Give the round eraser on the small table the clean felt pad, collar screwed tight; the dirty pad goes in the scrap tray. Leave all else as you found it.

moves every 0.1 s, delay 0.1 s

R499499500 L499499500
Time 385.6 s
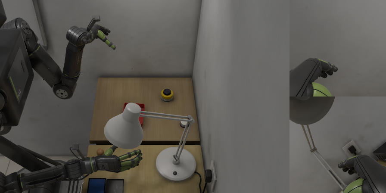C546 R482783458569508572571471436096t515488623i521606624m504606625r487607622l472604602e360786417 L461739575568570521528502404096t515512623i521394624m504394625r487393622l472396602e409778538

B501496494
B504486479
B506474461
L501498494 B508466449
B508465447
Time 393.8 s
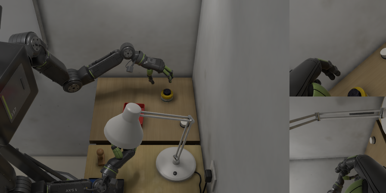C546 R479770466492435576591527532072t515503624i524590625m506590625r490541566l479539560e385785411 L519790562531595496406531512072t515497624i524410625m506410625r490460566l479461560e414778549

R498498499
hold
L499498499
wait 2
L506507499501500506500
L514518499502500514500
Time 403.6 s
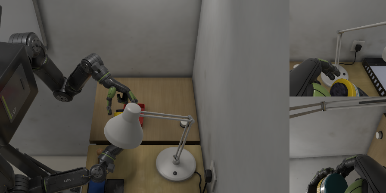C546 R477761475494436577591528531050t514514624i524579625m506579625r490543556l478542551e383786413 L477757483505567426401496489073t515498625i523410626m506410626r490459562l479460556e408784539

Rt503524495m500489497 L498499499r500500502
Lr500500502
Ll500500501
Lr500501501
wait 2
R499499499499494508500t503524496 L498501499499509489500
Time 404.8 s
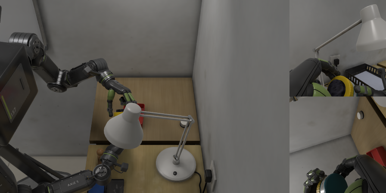C546 R477761475492436576564556553050t515513624i524579625m506579625r490543556l478542551e391781400 L476758482506566425415542530071t515496625i523410626m506410626r490460566l479461559e399782552

R500498499498481521500 L499501501503526470500
R500498499498481521500 L500500501503526469500
R499499498498481522500 L499500499503527468500
R499498498498479524500 L499499498503530466500e529500482
R500498499497477525500 L499499499504533462500
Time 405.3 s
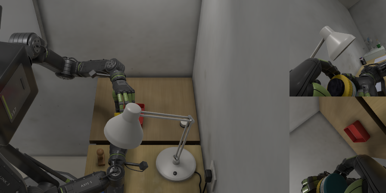C546 R477762475492434575512574566050t516514624i524579625m506579625r490543556l478542551e405771393 L477758482507565425476574562072t515496625i523410626m506410626r490460566l479461559e407774564

R500498500497475526500 L499499499505535460500
R500498500498475528500 L499499500505535460500
R499498500498478525500 L499499500504532464500
R498498500498481520500 L499499500503526470500
R498497500499488513500 L499499500503517480500
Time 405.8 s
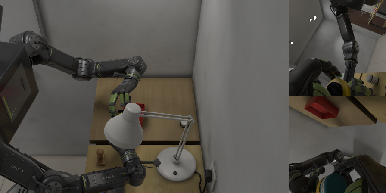C546 R478762476491433574453568556050t516514624i524579625m506579625r490543556l478542551e422759402 L477758482507565424559559555072t515496625i523410626m506410626r490460566l479461559e427768555

R498497500500495505500
hold
L498498499500500500500
hold
L499499499
L499498499
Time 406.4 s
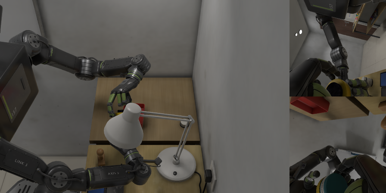C546 R477761476491433574439562549050t516514624i524579625m506579625r490543556l478542551e426754408 L477758482507565424576546546071t515496625i523410626m506410626r490460566l479461559e432765553

L501494497
L503491496t500494500i501506500m500507500
L503494497501501500500t500489500i501511500m500512500
R498499499 L500498498t500489500i500511500m500512500
Lt500491500i500504500m500505500
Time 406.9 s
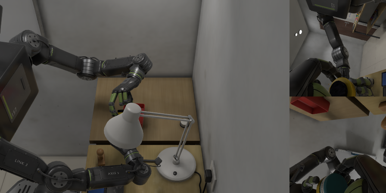C546 R477761476490433574439563549050t516514624i524579625m506579625r490543556l478542551e426754408 L478756481506566425576546546057t515490625i524418626m506418626r490460566l479461559e434764552

Lt500500499m500501500
Lt501482498i499508499m500509498r500500499l500499499
R498498499500502498500 L499499499500497502500t502466493i498517497m499517495r500500497l500500498
R498499499501507492500 L499499499499489512500t503456488i498522496m499522493l501500497
R498499499502513485500t500526495i497486498 L498499500497481522500r500500497l501499497
R497499500502519478500 L497500500496473531500t504456486i498523495m500523492r500500497l501499497
